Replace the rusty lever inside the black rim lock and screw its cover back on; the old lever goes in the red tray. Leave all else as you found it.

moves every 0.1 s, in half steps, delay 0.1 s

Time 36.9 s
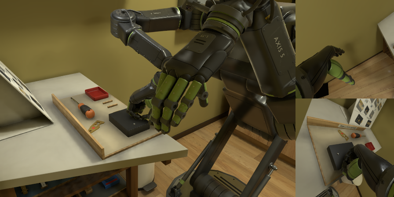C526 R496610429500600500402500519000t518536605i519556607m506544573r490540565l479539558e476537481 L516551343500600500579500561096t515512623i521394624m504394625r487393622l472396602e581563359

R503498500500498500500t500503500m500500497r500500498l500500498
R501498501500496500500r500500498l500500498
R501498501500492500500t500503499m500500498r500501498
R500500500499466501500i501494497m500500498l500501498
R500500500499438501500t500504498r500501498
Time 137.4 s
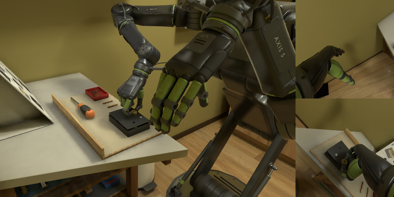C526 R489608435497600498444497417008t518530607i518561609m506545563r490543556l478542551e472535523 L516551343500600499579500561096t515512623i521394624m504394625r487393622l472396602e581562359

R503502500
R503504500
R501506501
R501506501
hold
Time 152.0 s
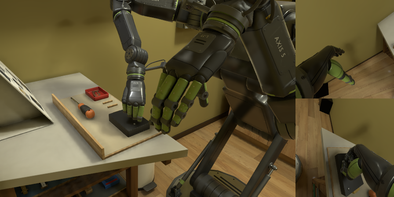C526 R495610428500600500501500400000t518537605i519556607m506544572r491540564l479539558e472519513 L516551343500600499579500561096t515512623i521394624m504394625r487393622l472396602e581562359

R500502508500570500500t501504499i501495498m500500497r499501498l501501498
R501502510500578500500t501504498i501494497m500500497r499501498l501501498
R502502509501580501500t501505498m500500497r500500497
R503502506501578501500t500505497i501493496m500500497r500501497l500501498
R504502504501578499500t500506497i501492496e504518429
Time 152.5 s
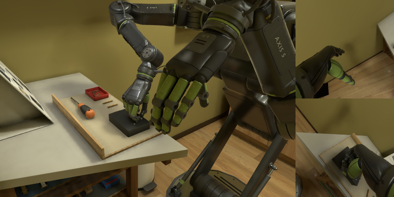C526 R495609429500600500444500417000t518537606i519555608m506544568r490541560l479540555e471533512 L516551343500600499579500561096t515512623i521394624m504394625r487393622l472396602e581562359

R504502504500578500500m500501498r500501498l500501498
R504500504501578501500t501507496i502491495m500501498r500501498
R504500504503578500500t501508496
R504500504503578500500m500500498r500501498l500500499e516520434
R505500503500578500500e521490428
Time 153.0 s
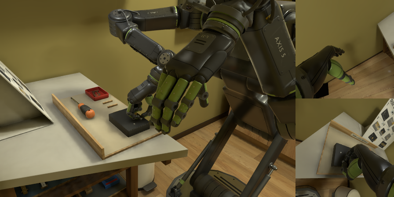C526 R495609429500600500403501476000t518536606i520555607m506545564r490543557l478541552e473540493 L516551343500600499579500561096t515512623i521394624m504394625r487393622l472396602e581562359

R505500503500562500500e517472441
R504500502501532501500e512474462
Rt500504498i500496498
R501500501500498500500t501500500i500499500e503482492
R500500500499476499500t500498500i500502500
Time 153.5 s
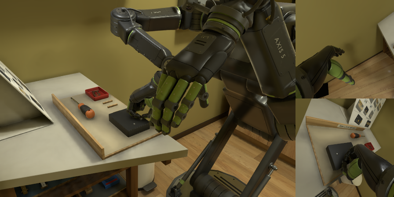C526 R496609430500600500402500519000t518536606i520555607m506545563r490543556l478541551e476536481 L516551343500600500579500561096t515512623i521394624m504394625r487393622l472396602e581563359

R500500500497440500500t500496500i500504500
R499500501499416501500
R497496500499406501500t500499500
R496496498499406501500i500503500m500499502r500499502l500500502
R497496500497406500500i499502500m500499506r500498504l500499503
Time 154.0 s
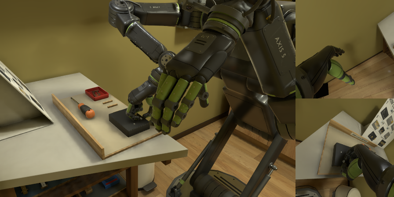C526 R495610429500600500407500463004t518533606i520558607m506545563r490543556l478541551e473528491 L516551343500600500579500561096t515512623i521394624m504394625r487393622l472396602e581562359

R499498499499406499500m500499508r500499503e489488590
R499498499499406499500m500499507r500499506l501497504e493510592
R497496497497408500500m500500505r500499505l501498503e499502571
R500496497497406500500i499501500m500500503r500499505l501499503
R500494494497428500500m500501502
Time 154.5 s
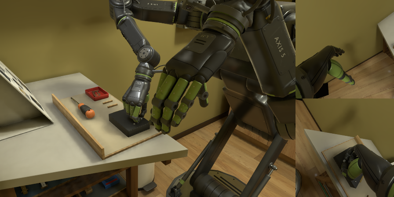C526 R495610429500600501470501405003t518534606i519560607m506543572r490541563l479538556e471525513 L516551343500600499579500561096t515512623i521394624m504394625r487393622l472396602e581562359

R500494494497466500500l500500502
R500496497r500500501
hold
Rt500504500i501495500l500501501
hold
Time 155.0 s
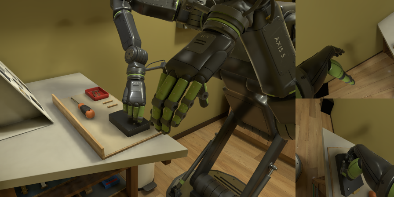C526 R495610428500600500503500400004t518534606i518561607m506544574r490540566l479538559e472518512 L516551343500600500579500561096t515512623i521394624m504394625r487393622l472396602e581562359

hold
Ri500495500
hold
Rt500498500i500499500
Rt500501498i500498498m500500499r500500499l500500499
Rm500500497r500500497l500500497
Rt500503499i501496498e499508501
